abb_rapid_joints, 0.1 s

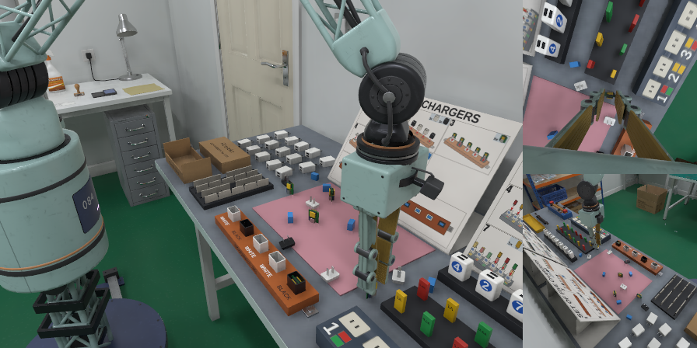R joints 27 51 94 -1 35 25, 781 -382 57, 0 -1 -100, -78 -63 0, 27. Torso joints 157. Base. Camera 573 -895 536, 3 89 -45, 100 -6 -5
MoveAbsJ [26.8,51.0,93.9,-0.5,34.9,24.7], vmax, fine, tool0;
g_MoveTo 27.1;
Set_torso [157.1];
Set_base [0.0,0.0,0.0];

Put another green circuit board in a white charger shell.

MoveAbsJ [26.8,47.0,98.4,-0.5,34.5,15.2], vmax, fine, tool0;
g_MoveTo 0.0;
Set_base [0.0,0.1,0.0];
